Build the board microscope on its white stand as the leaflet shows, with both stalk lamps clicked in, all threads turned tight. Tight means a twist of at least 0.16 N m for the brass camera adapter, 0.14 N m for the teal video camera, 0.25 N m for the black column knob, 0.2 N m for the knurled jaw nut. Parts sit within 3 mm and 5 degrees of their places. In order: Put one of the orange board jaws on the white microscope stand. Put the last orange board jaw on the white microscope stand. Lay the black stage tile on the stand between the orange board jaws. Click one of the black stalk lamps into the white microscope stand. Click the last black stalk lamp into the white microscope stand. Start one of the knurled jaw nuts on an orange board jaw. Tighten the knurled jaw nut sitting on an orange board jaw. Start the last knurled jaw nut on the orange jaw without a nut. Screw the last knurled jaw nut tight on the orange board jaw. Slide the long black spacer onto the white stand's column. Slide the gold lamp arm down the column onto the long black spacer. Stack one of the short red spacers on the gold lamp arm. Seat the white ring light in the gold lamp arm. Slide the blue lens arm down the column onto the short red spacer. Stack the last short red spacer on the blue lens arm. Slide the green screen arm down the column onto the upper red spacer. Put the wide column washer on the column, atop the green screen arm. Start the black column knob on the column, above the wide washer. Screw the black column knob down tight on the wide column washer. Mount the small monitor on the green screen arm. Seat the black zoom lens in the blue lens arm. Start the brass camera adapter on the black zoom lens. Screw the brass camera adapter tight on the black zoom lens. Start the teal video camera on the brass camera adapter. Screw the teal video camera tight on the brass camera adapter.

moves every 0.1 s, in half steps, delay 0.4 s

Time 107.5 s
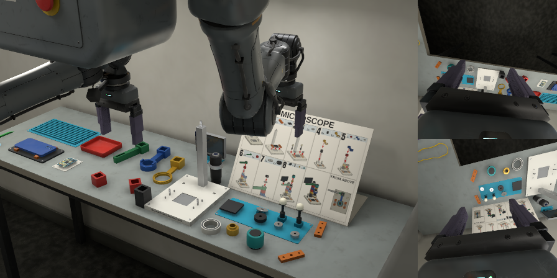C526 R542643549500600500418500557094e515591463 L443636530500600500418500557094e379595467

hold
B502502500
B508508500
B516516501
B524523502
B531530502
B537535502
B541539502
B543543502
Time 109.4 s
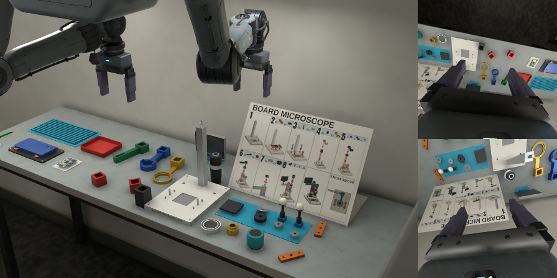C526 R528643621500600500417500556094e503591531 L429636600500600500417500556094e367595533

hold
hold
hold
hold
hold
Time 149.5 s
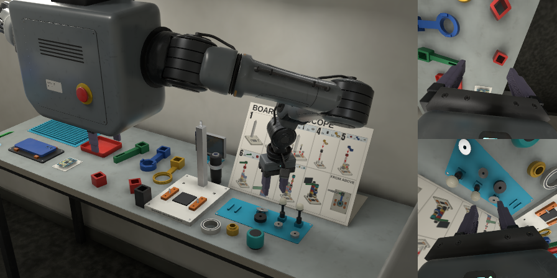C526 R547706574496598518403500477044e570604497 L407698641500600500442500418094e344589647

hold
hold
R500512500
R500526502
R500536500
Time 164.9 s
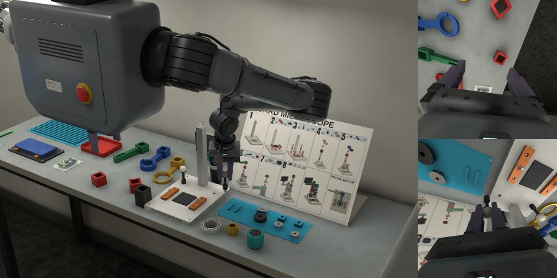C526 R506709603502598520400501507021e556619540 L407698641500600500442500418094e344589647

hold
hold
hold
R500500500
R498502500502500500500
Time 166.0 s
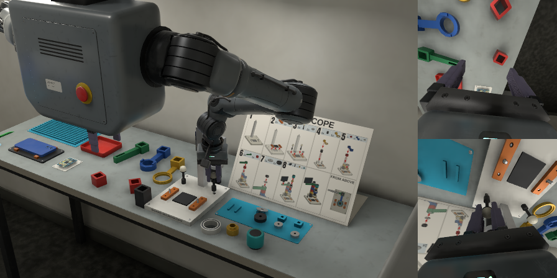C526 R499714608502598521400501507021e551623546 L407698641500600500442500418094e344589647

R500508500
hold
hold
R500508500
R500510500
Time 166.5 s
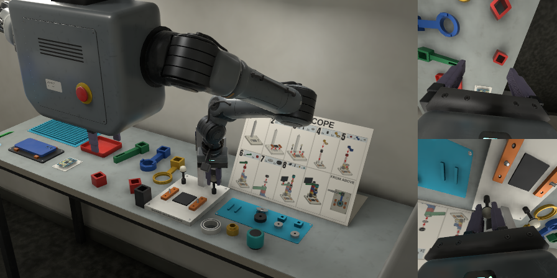C526 R499716607502598522400501507021e550624545 L407698641500600500442500418094e344589647

R500514500
R500518498
R500516498
hold
R500510498
R500504498
R500502498
hold
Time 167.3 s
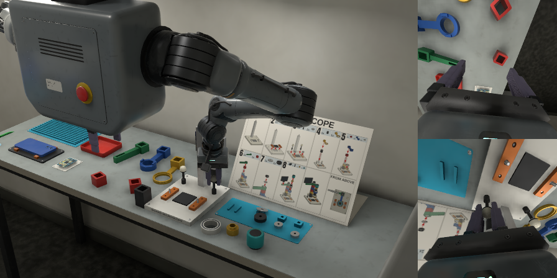C526 R499716608502598522400500506021e550624545 L407698641500600500442500418094e344589647

hold
R500500498
R500496498
hold
hold
R500500500500500500500
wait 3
R500500498500500500511
hold
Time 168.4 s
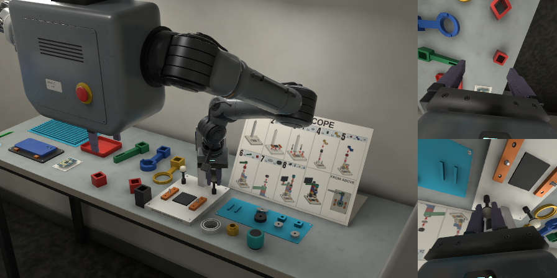C526 R499716608502597522400500507021e550624545 L407698641500600500442500418094e344589647

hold
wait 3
R500492502
R500474500
R504460497498498500500
R511454490496492501500
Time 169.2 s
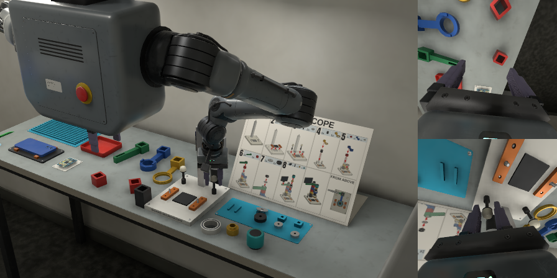C526 R499717607502598522400500507032e550624544 L407698641500600500442500418094e344589647

R521462477496482499500
R540486454494468499500
R558510435492454499517
R569518428492444499500e547470429
R573520427494440499500e541466430
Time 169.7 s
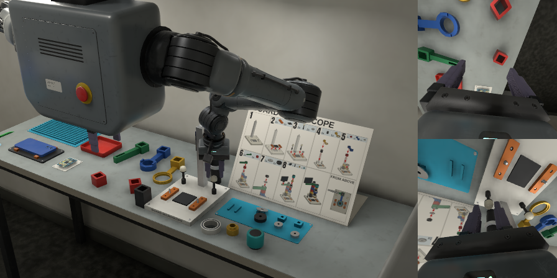C526 R500707606501598521400500502032e553621544 L407698641500600500442500418094e344589647

R575522427494438497500
R574524425494438497500
R575524427495438497500
R577524427495438495500
R578524426495438493500
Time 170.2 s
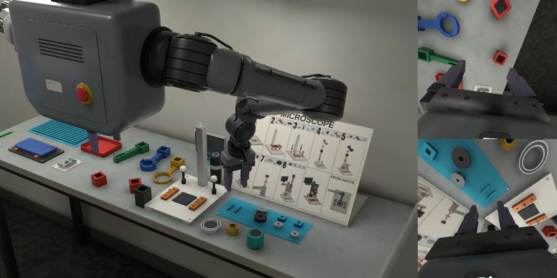C526 R518710587494599513411501455049e564613528 L407698641500600500442500418094e344589647

R577526427497440492500e511474450
R575524429497442492500
R570520436497446492500
R557516448497454494500
R541514462499468494500
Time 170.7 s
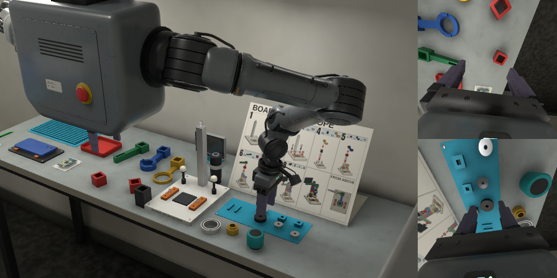C526 R539717567494600504452501413049e569607510 L407698641500600500442500418094e344589647

R523514479499482496500
R509510489500492498500
R502504500
hold
R500500500500500500500
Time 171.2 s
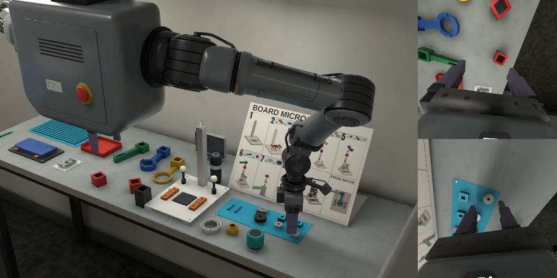C526 R554722552499600500491500400049e570603499 L407698641500600500442500418094e344589647

hold
R500504500
R500510500
R500516500
R502520500
R502520500
R500516500
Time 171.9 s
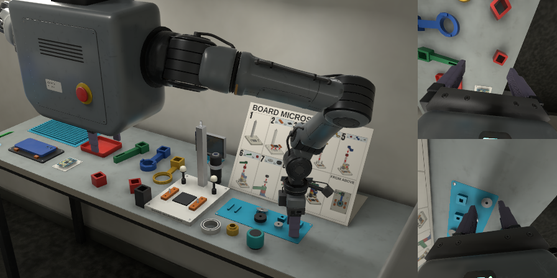C526 R555724551500600500493500400049e570603498 L407698641500600500442500418094e344589647

R500510500
hold
hold
R500500500500500500467
hold
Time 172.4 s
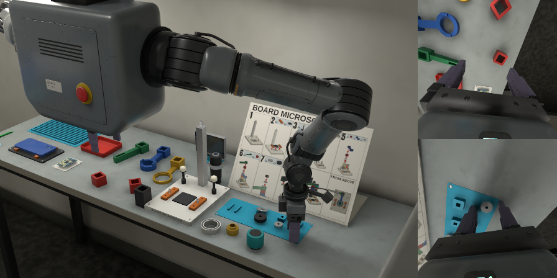C526 R555728551500600500493500400049e570605500 L407698641500600500442500418094e344589647

hold
hold
hold
hold
hold
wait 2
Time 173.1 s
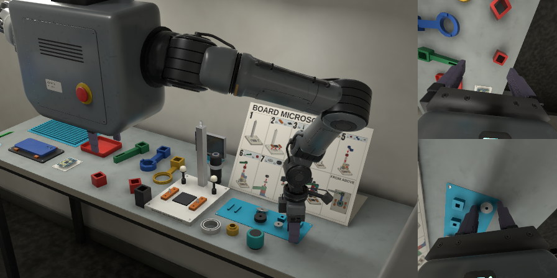C526 R555729551500600500493500400036e570606500 L407698641500600500442500418094e344589647

hold
R498486502
R494472503500494500500
R480468513500476500500
R463474523500456500500
R450482531500444500500e502496540
R442488534500438500500e501498550
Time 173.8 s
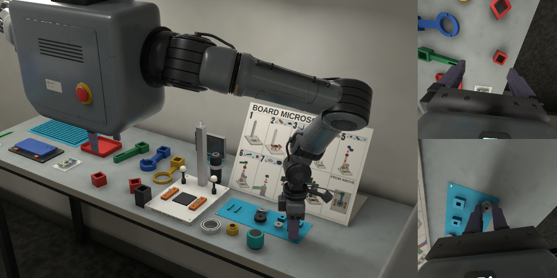C526 R555726551500600500495500400025e570604499 L407698641500600500442500418094e344589647

R444490534500436500500
R444490532500436500500
R444492532500436500500
R444492532500436500500
R444492534500436500500
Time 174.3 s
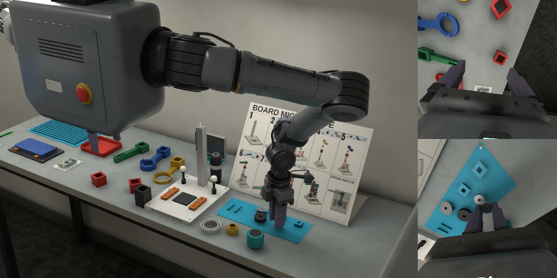C526 R543721559500600500541500409025e570603507 L407698641500600500442500418094e344589647

R444492534500438500500e485498567
R444494534500438500500
R446494534500436500500
R444494534500436500500
R444494534500436500500
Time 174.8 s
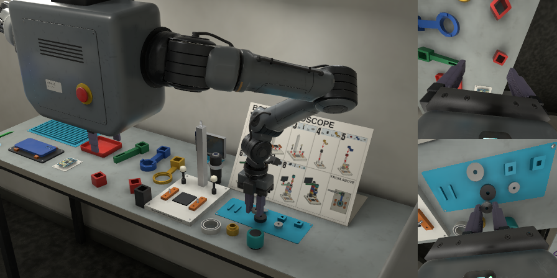C526 R526719569500600500589500455025e567605526 L407698641500600500442500418094e344589647

R446494534498436500500
R446494534500438500500e465490568
R444494534500438500500e463488566
R444492534500436500500
R444494532500436500500
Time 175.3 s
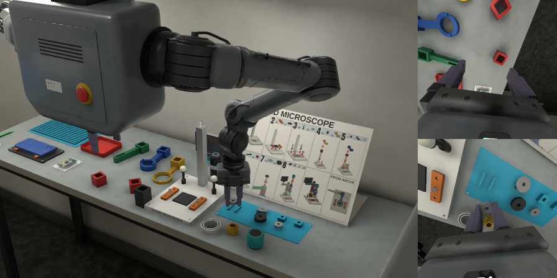C526 R510717579500600499599500516025e560605544 L407698641500600500442500418094e344589647

R446496532500436500500
R446496532500436500500
R446496534500436500500
R444498534500436502500
R444500532500438502500
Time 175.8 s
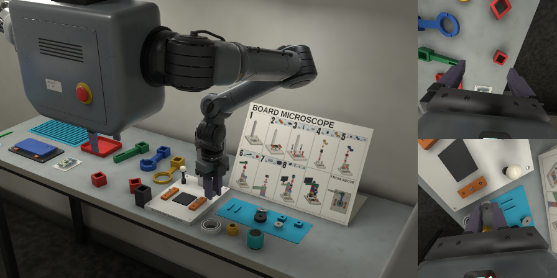C526 R496716587500600500575500566025e551603558 L407698641500600500442500418094e344589647

R446500530500438500500
R444500532500436500500
R442498532500436500500
R446498532500436500500e442498530
R450504529500442500500e450508521
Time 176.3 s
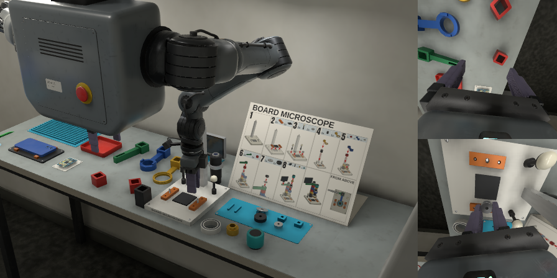C526 R481715596500600500523500597025e537601572 L407698641500600500442500418094e344589647

R457510524500452500500e454510517
R474512514502470500500e471514508
R491514505502488500500e490518499
R500510500e501514496
hold
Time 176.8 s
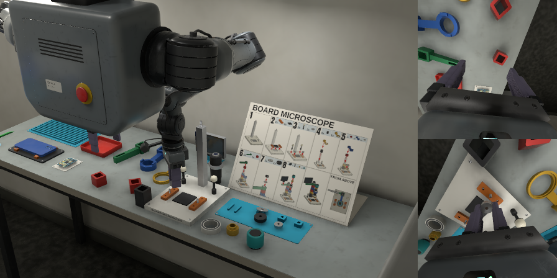C526 R465716606501600499461501592025e518601582 L407698641500600500442500418094e344589647

hold
hold
R500500500
R500502500
hold
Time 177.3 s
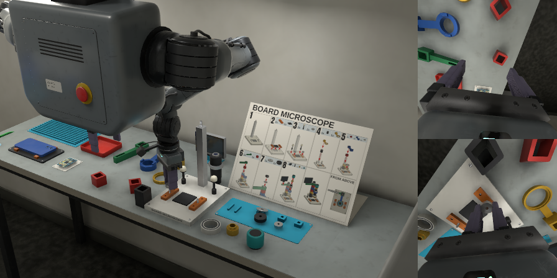C526 R464718606501600500456500590025e517603582 L407698641500600500442500418094e344589647

R498504500
R498508500
R500510500
R500510500
R500510500
R500508500
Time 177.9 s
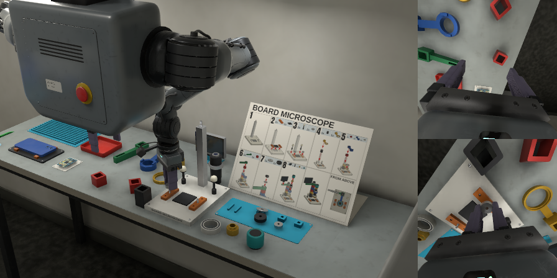C526 R464719606501600500456500590025e516604582 L407698641500600500442500418094e344589647

R500508500
R500508500
R500506500
R500500500
hold
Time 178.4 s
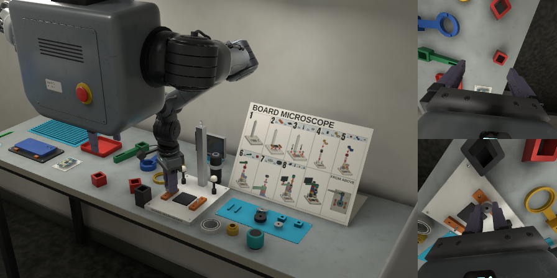C526 R464722606501600500456500590025e516605582 L407698641500600500442500418094e344589647

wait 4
R500500500500508502500
R500500498500548502500
R499500496500592500500
R499500496500612500500
R497500496500614502500
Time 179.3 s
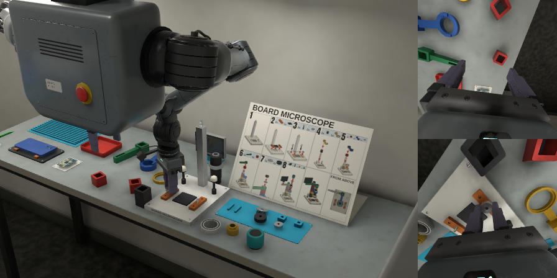C526 R464722606501600500457500590025e516606582 L407698641500600500442500418094e344589647

R497500496500614502500
R495500497500614500500
R495500497500614500500
R494500499500614500500
R494500499500614500500
